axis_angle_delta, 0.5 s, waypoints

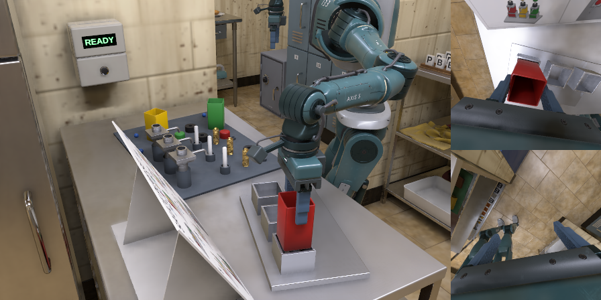R 332 -380 1088, 0 0 -100, 0 -100 0, 110. L 136 774 1027, 0 0 -100, 39 -92 0, 56. Base. Camera 102 1427 1475, 22 -87 -45, -97 -24 -2

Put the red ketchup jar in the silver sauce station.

right position: 0.0 0.0 0.0
left position: 0.0 0.0 -1.3; gripper: 5.1
base: 0.0 0.0 0.0
